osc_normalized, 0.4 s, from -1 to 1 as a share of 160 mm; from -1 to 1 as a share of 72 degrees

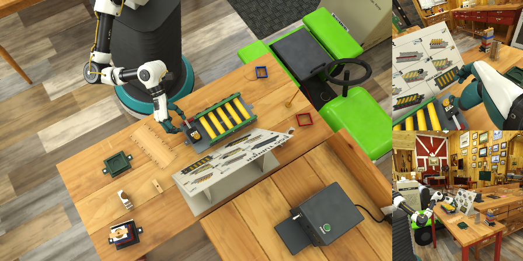R 544 -465 167, 72 18 -67, 25 -97 1, 39, tips 15 20 124, 23 74 125, 6 74 125, -10 40 66, -22 39 59. Base. Camera 816 -847 1315, -17 32 -93, 84 54 3

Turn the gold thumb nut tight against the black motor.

[-0.015, -0.010, 0.032, 0.011, -0.038, -0.027, 0.19, 0.000, 0.000, 0.000, 0.000, 0.000, 0.000, 0.000, 0.000, 0.000, 0.000, 0.000, 0.000, 0.000, 0.000, 0.000, 0.000, 0.000, 0.000]
